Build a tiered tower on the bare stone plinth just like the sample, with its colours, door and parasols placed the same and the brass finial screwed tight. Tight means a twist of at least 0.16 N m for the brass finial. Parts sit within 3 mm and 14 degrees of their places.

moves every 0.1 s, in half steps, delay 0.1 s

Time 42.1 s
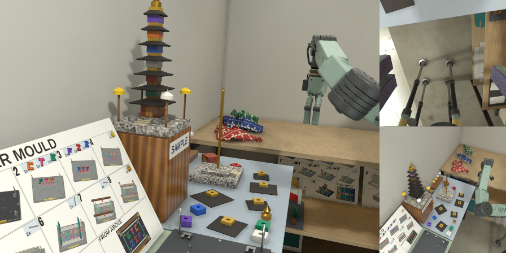C512 R604552535500600500545500589120e595519450

hold
R500494500
R500480500e500482500
R500464500e500464500
R500452500e500452500
R500452500e500452500
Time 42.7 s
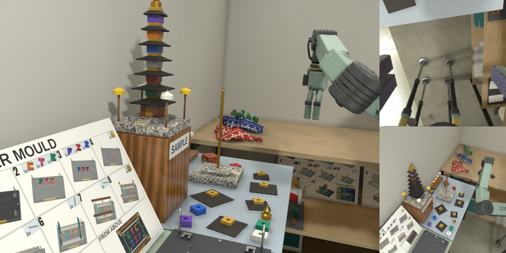C512 R604545535500600500545500589120e595513450

R500456500e500454500
R500468500e499464498
R500486500
hold
hold
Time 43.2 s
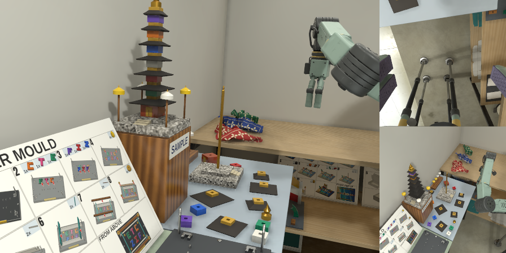C512 R604538535500600500545500589120e595506450

hold
hold
B501501500
B508505500
B520513500
B533522500
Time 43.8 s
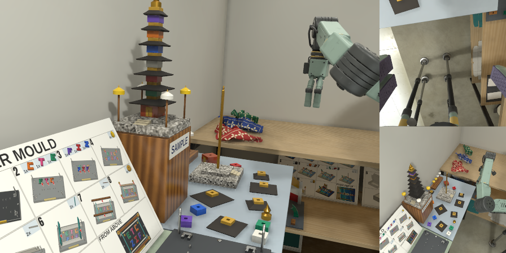C512 R601538535500600500545500589120e591506449

B542528500
B547531501
B547532501
B544530500
B537524500
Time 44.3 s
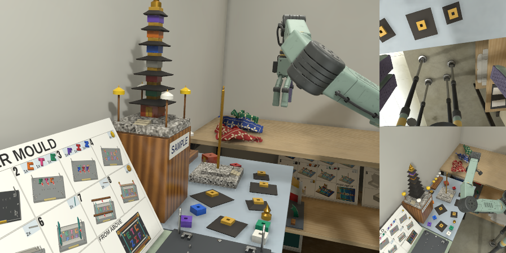C512 R572538531500600500545500589120e563506445

B526517500
B512508500
hold
hold
hold
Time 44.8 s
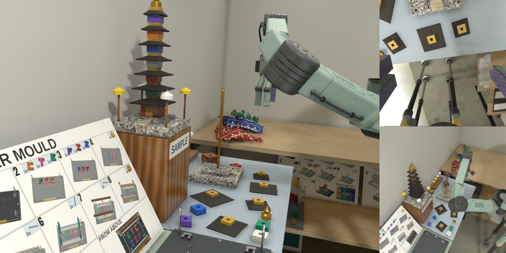C512 R564538530500600500545500589120e555506445

R497502499
hold
hold
R489494485
R476486467e522488461
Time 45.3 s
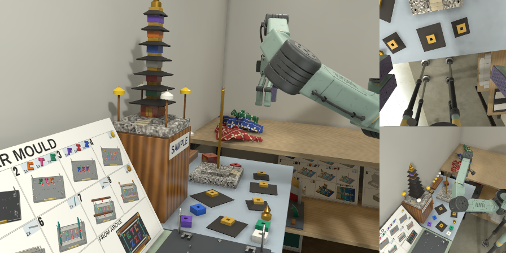C512 R563538529500600500545500589120e555506444

R458476443504498503500e540482435
R445466422507496510500e544498420
R438462410515494517500e565502399
R436462406521492526500e580510387
R439462403526490532500e594520385
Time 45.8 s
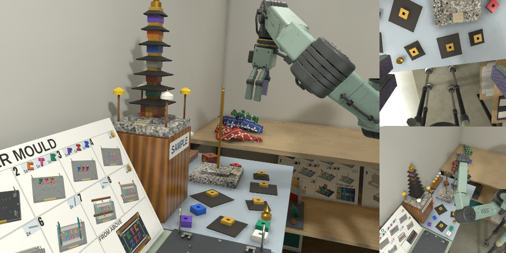C512 R549530509488599510542495591120e570506421

R440464405530490535500e597536392
R439468407530492535500e586562406
R437470408531494534500e572588422
R436472406534494535500
R437474408534494535500
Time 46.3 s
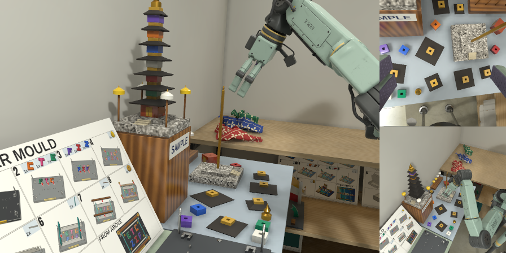C512 R533521484458584536539481590120e591524398

R434478407534496535500
R433480410531498534500e529622486
R434482412526498527500e513598500
R436480415518498520500
R449484433510498511500
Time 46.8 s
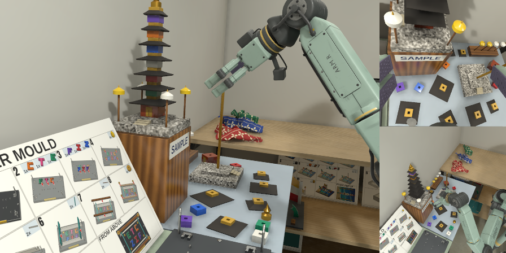C512 R515515460439558553544469584120e598551394

R466486456
R482492480
hold
hold
hold
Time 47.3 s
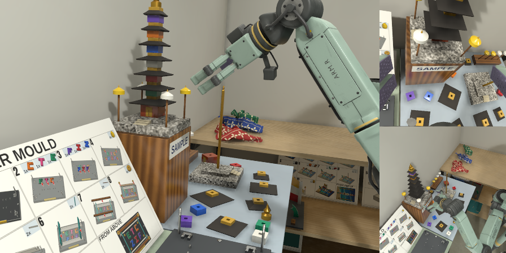C512 R511514454437556554544469584120e598550394

hold
hold
R507508519
R513518542
R525532572499498498500
R535540594497496499460
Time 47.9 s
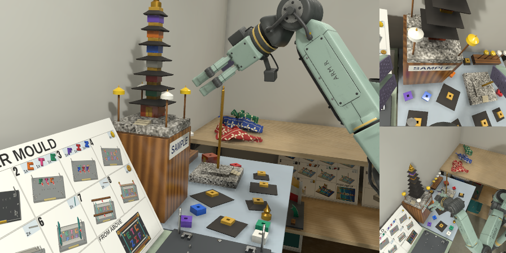C512 R513516460437557553544469584120e597552394

R544544608495488498460
R549544614492482497460
R552546615489478494460
R549548614488474493460
R547548613489470492461e421396544
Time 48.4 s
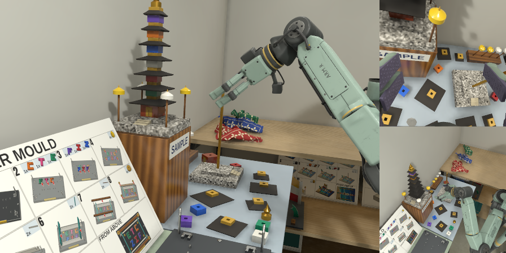C512 R525528488432562539530475592097e590541397

R544548612489470492500e400390574
R541550615489470492500e390378605
R536550614489472492500e394384632
R531552613489472490500e400400658
R528554615490472489500e411422677
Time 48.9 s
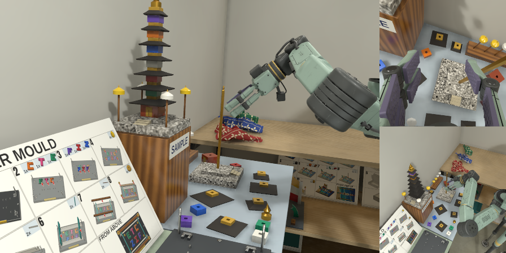C512 R535541518430570513502484599062e563511427

R525556614491472491500e429446682
R522558618492472493500e444468686
R516560614493472490500e461498680
R511562612493472490500e474518671
R505566615493472490500e487528661
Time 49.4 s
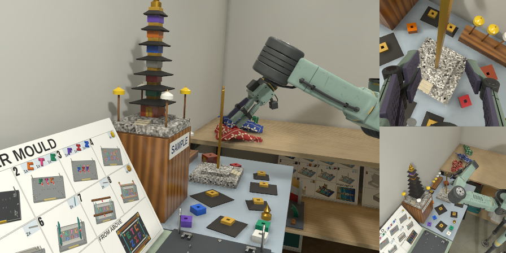C512 R540556548435576488474493596062e549505475

R501570610494476492500e507518647
R493574607497480493500e516524632
R487576603499484494500
R479586592499490494500e518544595
R470586572501496497500e519534573
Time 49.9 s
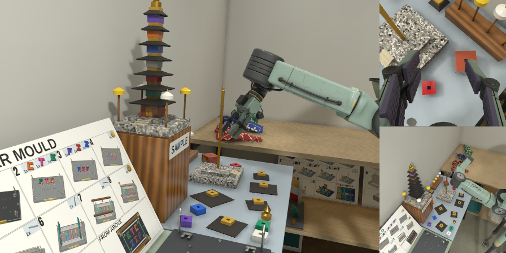C512 R539575576444578472455500589062e553513509

R468570544e510528540
R473552517
R484530503
R493510499
hold
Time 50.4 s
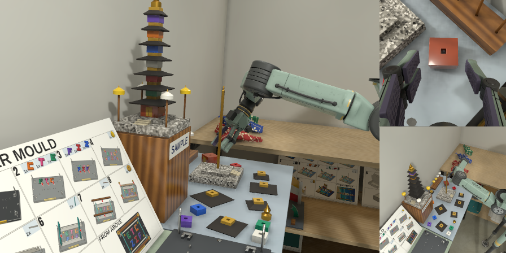C512 R533589584445578471454500589062e554518515

hold
R487496495
R476492491499496498500
R476492491501480497500
R486496498504462494500
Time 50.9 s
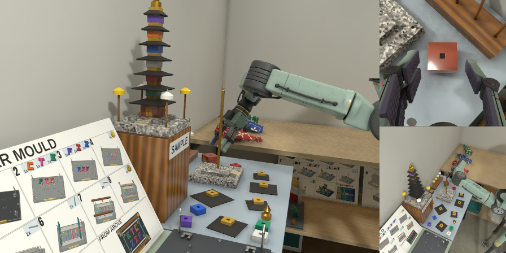C512 R529588583446579470452500588062e554518514

R492500502506448493500e519504540
R495500503506440493500e526500545
R495496503506438495500e527500543
R494498501507438497500
R491498500507438497500
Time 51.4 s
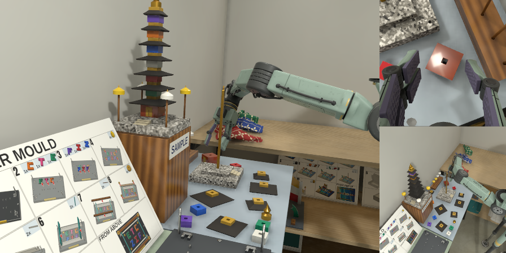C512 R527587583471583453415500553062e559520525

R493500499507438497500e516522530
R493500499508438498500e518512529
R494498501509438500500
R493498499510438502500
R494500496510438502500
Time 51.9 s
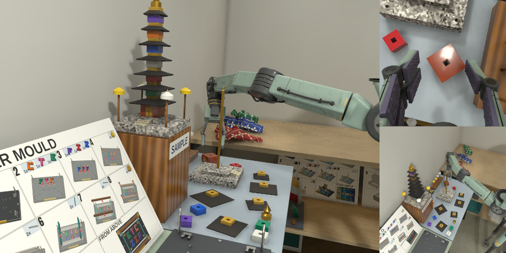C512 R525587583501587451400500499062e563526531

R494500496510442502500
R494500496507450501500
R492500497505464502500
R491500495503480501500
R492500497501492502500
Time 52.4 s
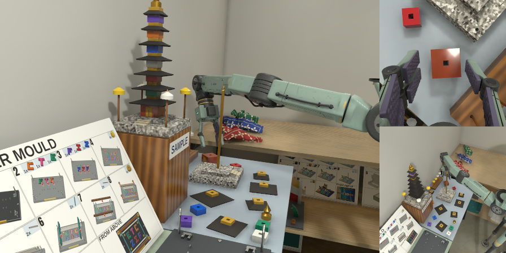C512 R524587582519591462410500456062e561528530

R497500499500498500500
hold
R500500500500500500500
R500502500
R500512500
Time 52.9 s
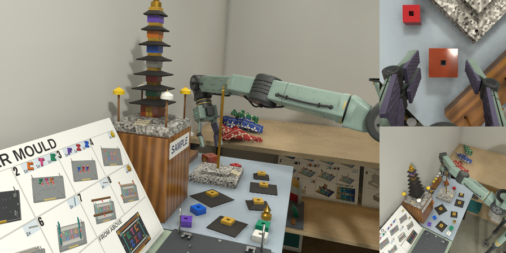C512 R523587582519591462411500454062e561528530

R500524500
R498538501
R498546501
R498542501
R498532501500500500494
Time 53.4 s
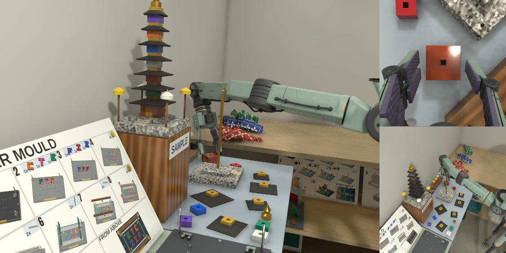C512 R523596582519591462411500454062e561533531

R500520500
R500512500
hold
R500502500
hold
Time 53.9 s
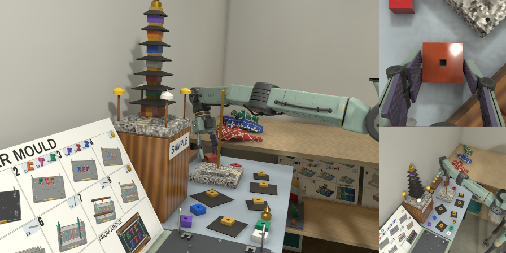C512 R523599582520591462411500454056e561535531

R500500500501500502487
hold
R500500500500500500500
hold
hold
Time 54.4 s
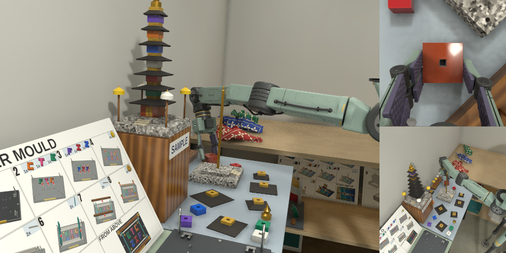C512 R523599582519591462411500454050e561535530

hold
hold
R500500500500500500490
hold
hold
hold
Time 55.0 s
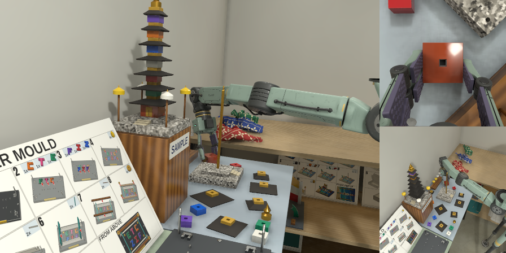C512 R523599582519591462411500454049e561535530

hold
R503482501
R508460503
R519430502
R531410501500498500500
R538394500502488499500
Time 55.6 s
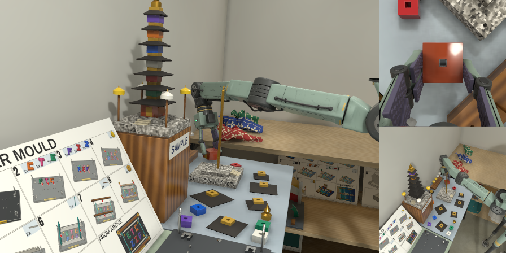C512 R525589583518591463411499454049e559526527

R540392496502476499500
R536402492503458501500
R529416486504446503500
R522428485505438502500
R517432485503436501500e491450438
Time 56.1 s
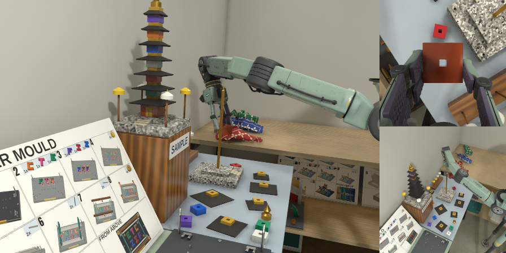C512 R534564581527593473430499428049e556511514

R516434482503436501500e493450437
R515434480501436502500
R513434476501434502500
R510434475500434500500e496462427
R507434472500434500500e492480422
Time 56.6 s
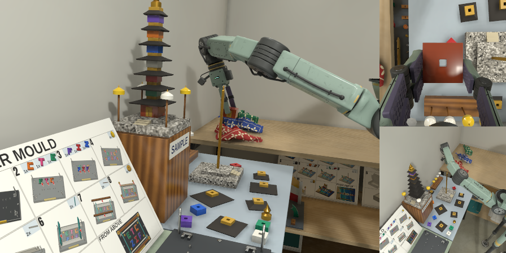C512 R538547576534594493482499402049e554499496

R506436471502436499500e487498425
R502438466501436497500e490500423
R500438462501436497500e494498426
R497440461501436497500e497498428
R496442460500436496500e501498431
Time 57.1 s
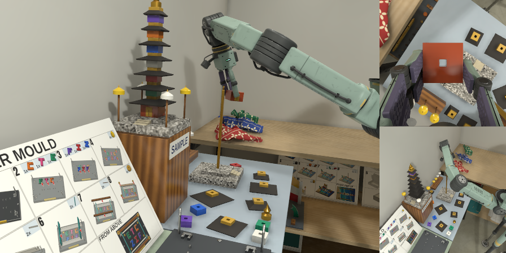C512 R539530567532594514539501408049e553498476

R494444459502436495500e502502433
R492446455502438495500e503506432
R486450451503438496500e510502431
R482452449505440496500e520492429
R474454435505444496500e519502427
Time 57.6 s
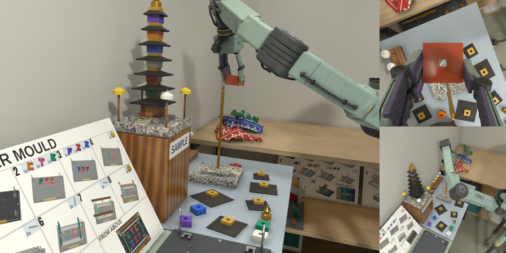C512 R537516555521592533583500445049e555497457

R467460425505454496500e517506432
R459484427504470498500e514512440
R463510440500488500500
R477532465
R490538483
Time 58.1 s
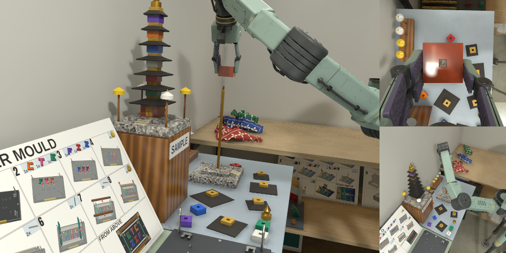C512 R528512538512591540596500470049e558501443

R497526493500500500500
hold
hold
hold
R498508501
R499516503
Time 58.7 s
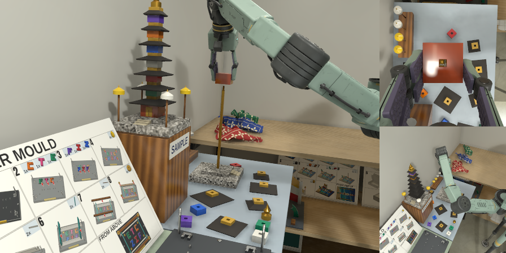C512 R527517537513591540596500470049e558503441

R499522503
R500524500
R500526500
R500528500
R500540500499500498500
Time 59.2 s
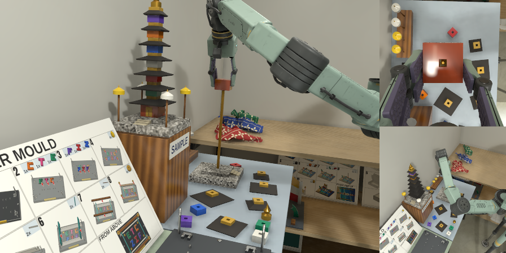C512 R527523537513591540596500470049e557506439

R500556500
R500576500
R500590500e494550478
R500600500e494554478
R500604500e495556480
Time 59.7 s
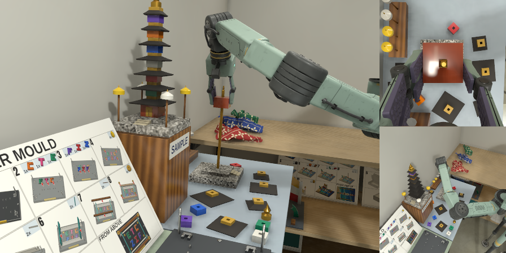C512 R527542537513591540596499470049e556516435

R500606500
R500606500
R500608500
R500602500
R500594500
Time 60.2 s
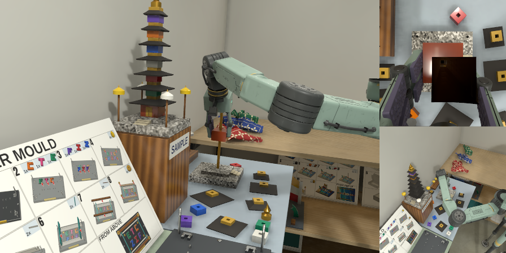C512 R527570537513591540595499470049e555530431

R500584500e502546490
R500566500
R500552500
R500532500
R500520500
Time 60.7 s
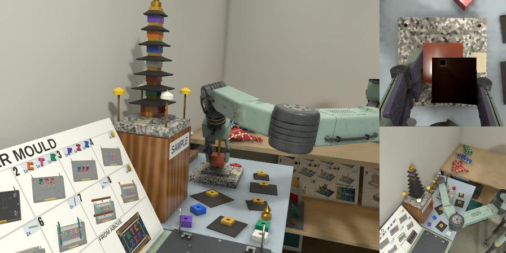C512 R527589537513591540596499470049e556538430

R500510500
hold
hold
R500500500500500500514
R500500500500500500513
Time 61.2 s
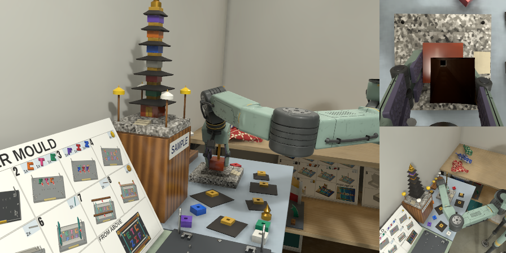C512 R527590537513591540596499470050e556539430

hold
hold
hold
hold
R495486489
R487468477
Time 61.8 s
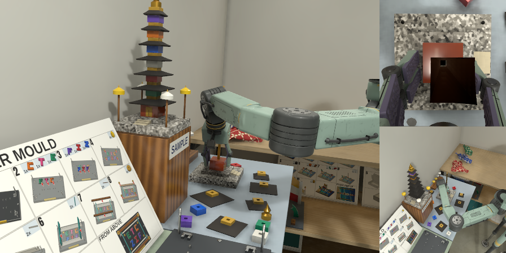C512 R527590537513591540595499470063e556538430

R474436473
R465408477500500500480
R458386486
R458384500502500499500e489452527
R452382516500500500500e479450550
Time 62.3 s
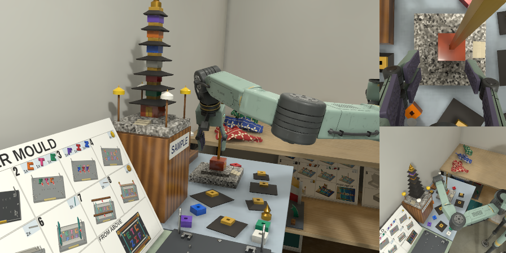C512 R519569532513591540596500471055e556528431

R446388530e476442567
R444408551496500502500e474442585
R441428567493500503500e471448607
R444472584491500504500
R450516592489498505500
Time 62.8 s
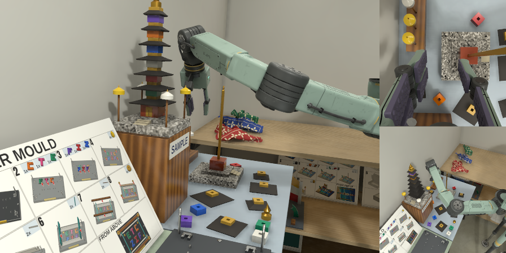C512 R505544543512592538595499470043e549515455

R459558592485498505500
R468584588483498506500
R478600576486498507500
R487602561490500507500
R495582540
